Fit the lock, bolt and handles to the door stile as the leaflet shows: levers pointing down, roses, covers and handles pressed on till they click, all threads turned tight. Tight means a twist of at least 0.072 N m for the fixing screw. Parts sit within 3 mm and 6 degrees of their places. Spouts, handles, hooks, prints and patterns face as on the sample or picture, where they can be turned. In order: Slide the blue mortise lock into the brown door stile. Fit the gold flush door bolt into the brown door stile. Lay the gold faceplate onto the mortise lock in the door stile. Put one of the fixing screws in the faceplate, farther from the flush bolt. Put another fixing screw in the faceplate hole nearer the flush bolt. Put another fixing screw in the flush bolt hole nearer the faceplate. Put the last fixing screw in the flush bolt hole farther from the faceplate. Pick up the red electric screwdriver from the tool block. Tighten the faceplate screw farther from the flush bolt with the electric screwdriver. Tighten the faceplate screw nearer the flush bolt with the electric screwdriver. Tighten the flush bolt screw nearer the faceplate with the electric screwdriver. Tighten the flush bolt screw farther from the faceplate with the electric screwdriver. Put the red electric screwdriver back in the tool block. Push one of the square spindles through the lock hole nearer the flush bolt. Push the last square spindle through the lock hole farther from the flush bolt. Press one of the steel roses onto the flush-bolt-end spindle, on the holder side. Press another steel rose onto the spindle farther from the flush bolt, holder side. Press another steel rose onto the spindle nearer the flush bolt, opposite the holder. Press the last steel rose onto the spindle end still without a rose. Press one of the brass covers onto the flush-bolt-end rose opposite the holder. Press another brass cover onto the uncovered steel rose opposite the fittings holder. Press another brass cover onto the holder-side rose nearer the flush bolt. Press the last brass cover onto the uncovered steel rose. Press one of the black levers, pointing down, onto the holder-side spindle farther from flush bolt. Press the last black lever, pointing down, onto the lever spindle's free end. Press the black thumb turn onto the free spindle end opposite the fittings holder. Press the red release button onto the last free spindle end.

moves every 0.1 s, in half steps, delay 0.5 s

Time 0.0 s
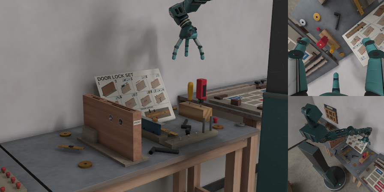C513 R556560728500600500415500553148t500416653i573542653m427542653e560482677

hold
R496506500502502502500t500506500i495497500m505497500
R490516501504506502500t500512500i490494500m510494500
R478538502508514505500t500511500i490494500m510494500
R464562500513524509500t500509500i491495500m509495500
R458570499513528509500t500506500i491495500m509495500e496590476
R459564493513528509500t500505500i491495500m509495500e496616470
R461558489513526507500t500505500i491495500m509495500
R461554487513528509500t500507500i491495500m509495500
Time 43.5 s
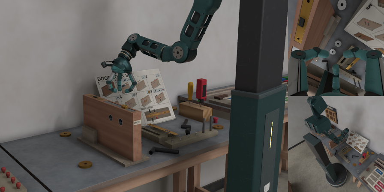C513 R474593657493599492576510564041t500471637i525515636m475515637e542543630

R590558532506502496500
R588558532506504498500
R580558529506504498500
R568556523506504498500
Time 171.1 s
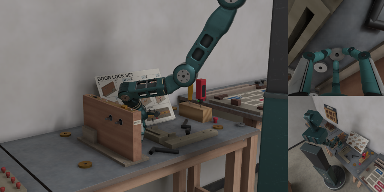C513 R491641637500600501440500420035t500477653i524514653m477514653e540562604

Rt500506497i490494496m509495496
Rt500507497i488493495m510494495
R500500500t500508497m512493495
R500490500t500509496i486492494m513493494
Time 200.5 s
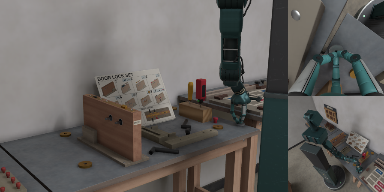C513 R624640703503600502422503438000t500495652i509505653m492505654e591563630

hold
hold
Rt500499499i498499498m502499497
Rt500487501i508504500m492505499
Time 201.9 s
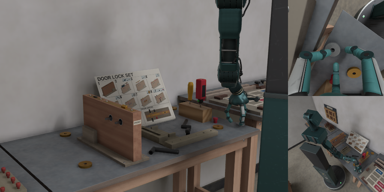C513 R621640701504600503422505438048t500476649i531518653m468518653e589564628

R529476520493502511500t500473502
R529456518t500473502
R523446516t500473502
R517452515
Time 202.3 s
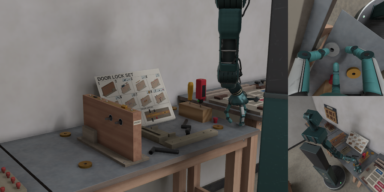C513 R620640701505600504422506438051t500470651i531518653m469518653e589565627

R513462513
R509476511
R505490508t500483502
R500498502498498500500t500506500
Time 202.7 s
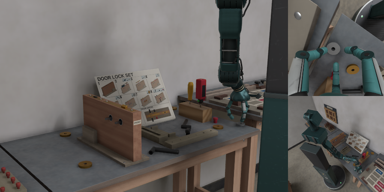C513 R622634701502600502421503438054t500464652i530517652m470517652e590565628

Rt500510500
R500498504t500513499
Rt500511499
R500500500t500507499
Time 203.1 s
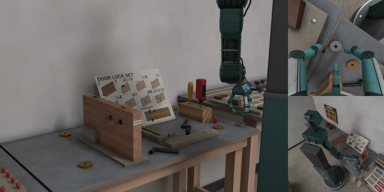C513 R624628702500600501421501439064t500448653i530517652m470517652e591564628

hold
R502498498500504502500t500502500
R500492498500510502500
R496484498500522500500
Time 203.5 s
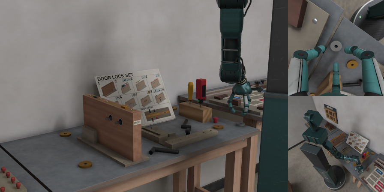C513 R624628703501600500422500438057t500459653i530517652m470517652e591564629

R492474499500536500500
R492462499498552502500
R494448496496566504500
R498440498496570506500
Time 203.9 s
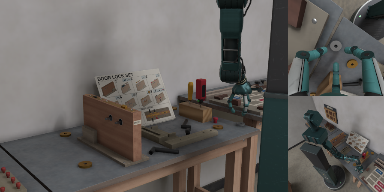C513 R624627703500600500420500439053t500465652i530517652m470517652e591564629

R500444500496564506500
R502456502496550504500
R500472500496532504500
R500484500498518502500
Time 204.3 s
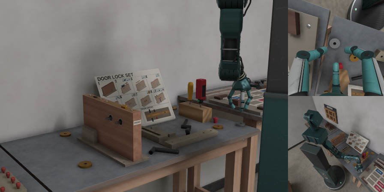C513 R623621702499600500406499465053t500465653i530517652m470517652e590563631

hold
R500498500
hold
hold
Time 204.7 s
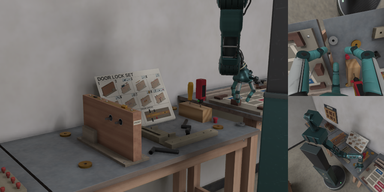C513 R622611702495600499400495505053t500465653i530517652m470517652e591558639

R500504500
R500516500e500514502
R500532500e500530502
R500546500e500542502
R500548500e500542502
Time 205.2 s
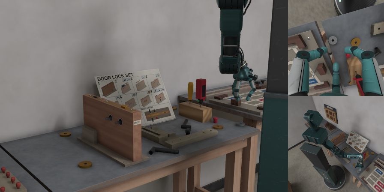C513 R622610702494600499401494511053t500465653i530517652m470517652e592557641

R500544500e500542502
R500530500e500540502
Re500524502
hold
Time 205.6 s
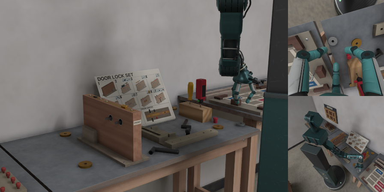C513 R622614702494600499401494510053t500465653i530517652m470517652e592560641

hold
hold
hold
R500504498500508498500
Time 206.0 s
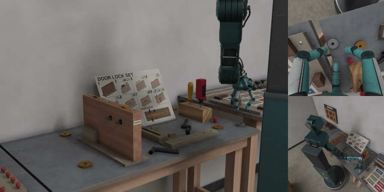C513 R622622702494600499401494510053t500465653i530517652m470517652e592568641

R502510498500516498500
R504516500500526496500
R506522500499534492500
R506520500499532492500
R504514500500524494500
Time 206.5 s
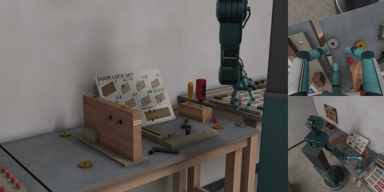C513 R622622702494600499401494510053t500465653i530517652m470517652e592569641

R502510500500512498500
R500508500
R500504500
hold
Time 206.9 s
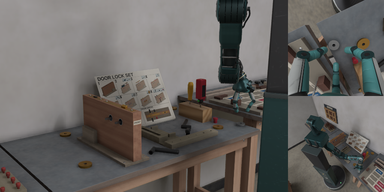C513 R623625702497600500404497527053t500465653i530517652m470517652e592568643

hold
R500510500
R500522500
R500538500
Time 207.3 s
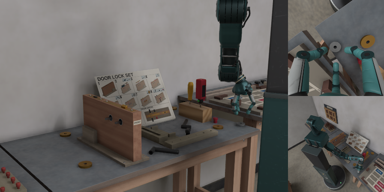C513 R624628702500600500407500538053t500465653i530517652m470517652e592566645

R500548500
R500546500
R502536500t500503500i498499500m502499500
R502526500t500505500i496498500m504498500
R500518500502500500500t500505500
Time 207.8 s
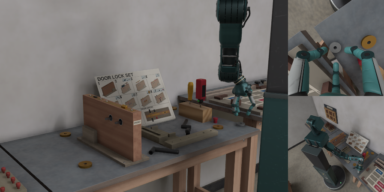C513 R624630702500600499407500537053t500465653i530517652m470517652e592566645

R500510500t500505500i496498500m504498500
R500506500t500505500i496498500m504498500
Rt500505500i496498500m504498500
Rt500505500i496498500m504498500
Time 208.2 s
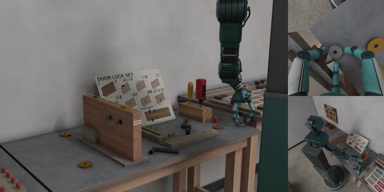C513 R624639702500600499407500537052t500466653i530517652m470517652e593564647

Rt500499500i496498500m499500500
Ri496498500
Rt500505499i497498499m504497499
Rt500508497i494497497m508495497
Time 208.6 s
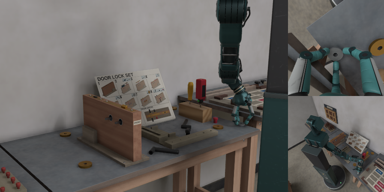C513 R624641702500600500407500537041t500472653i525515652m475515652e593564648

hold
Rt500506498i495497498m507496498
Ri494496497m508495497
Rt500505499i493496497m509495497
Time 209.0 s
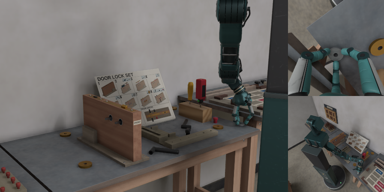C513 R624641702500600500407500537036t500473653i521512652m475514652e593564648

R498500500t500506498i492495497m510494496
R498492500t500507497i490494496m511493495
R500480500i489494495m513493494
R500464498502496504500t500509496i488493494m514492494
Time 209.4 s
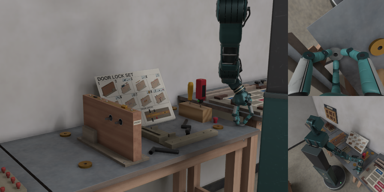C513 R624641702500600500407500537029t500480651i520512651m478513652e593564648

R498452494507494508500
R493442486515488517500t500510496i486492493m516491493
R489434483522480525500
R488426477528474530500
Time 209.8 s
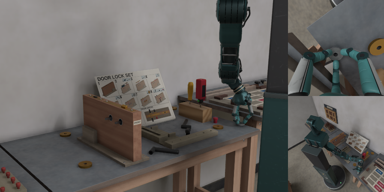C513 R624640702500600500407500537029t500480651i520512652m478513652e593564647

R488418477532470532500
R490414477534468534500
R491414479534468532500
R491416479536468530500
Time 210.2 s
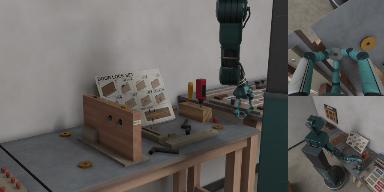C513 R623630701491599507406489531029t500480651i520512652m478513652e593569641

R490418477538470529500
R490420475540470529500
R490422477540472527500
R491432481536476524500
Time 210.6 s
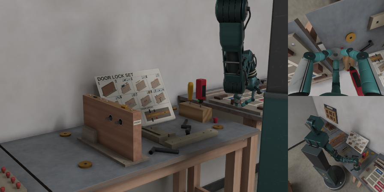C513 R620613697466591524407464505029t500480652i520512652m478513652e595576628

R493442484529480520500
R493460488521486515500
R496476494513492509500
R498490498
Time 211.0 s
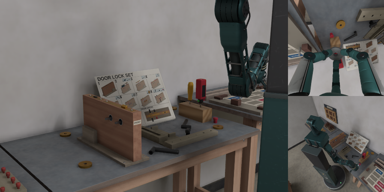C513 R617596692443573537418450474029t500480652i520512652m478513652e600578621

R500496500502498502500
hold
hold
hold
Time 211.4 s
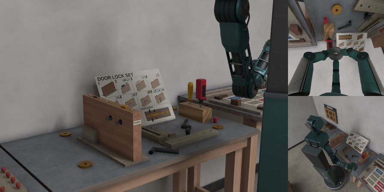C513 R615585689430558542428447455029t500480652i520512652m478513652e604578618

hold
B499500504
B496500516
B491500533
B487499549
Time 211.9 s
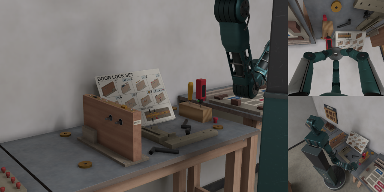C513 R615584689429557542430447453029t500480652i520512652m478513652e604578617

R500500498 B484499558
B483499564
B483499564
B485499559
B487499551
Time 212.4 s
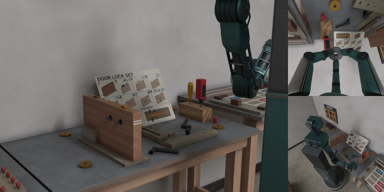C513 R611584689427557538432447449029t500480652i520512652m478513652e604578617

B491500538
B496500521
R500498500 B502500511
B511500517
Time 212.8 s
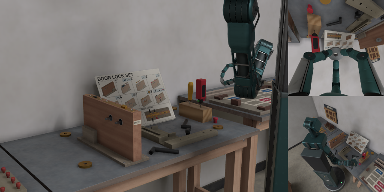C513 R598584687421557524443447437029t500480652i520512652m478513652e605578615

B521501533
B531502552
B538503567
R492500499 B545504575
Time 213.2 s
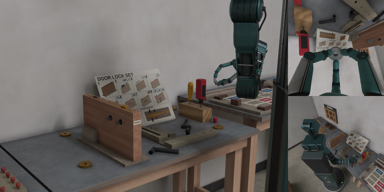C513 R591584685419557515450447432029t500480652i520512652m478513652e605578614

B550505581
R498500498 B553505584
B553505583
B552505579
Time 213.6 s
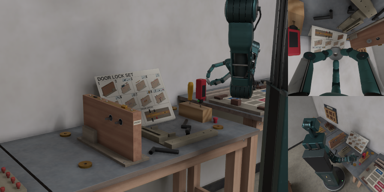C513 R578584685418556510454447429029t500480652i520512652m478513652e596578614

B548505572
B542504562
B533503548
R506498502 B524503533
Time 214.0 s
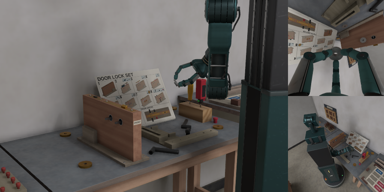C513 R536584675418557493470447421029t500480652i520512652m478513652e570578610

R508498503 B513502518
hold
R506500504
hold
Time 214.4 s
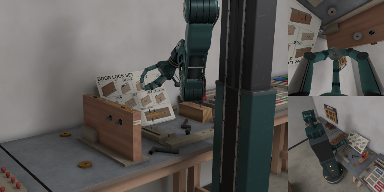C513 R498584657421557476487447416029t500480652i520512652m478513652e544578601

hold
R498500498
hold
hold
